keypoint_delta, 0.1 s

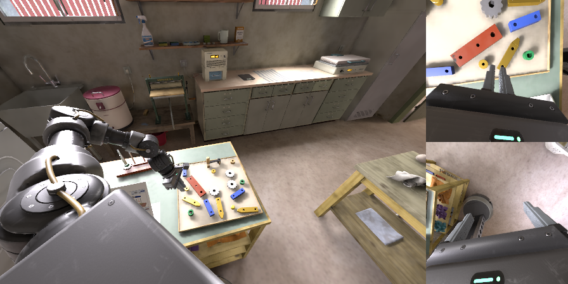R 613 346 -26, 0 100 0, 82 0 -57, 110. L -152 664 403, 34 94 -4, -13 0 -99, 11. Base. Head 35 41. Camera 1548, 0 66 75, 100 0 0

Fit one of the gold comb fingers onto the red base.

R500500500 L502506497489500469508500513 B500500500
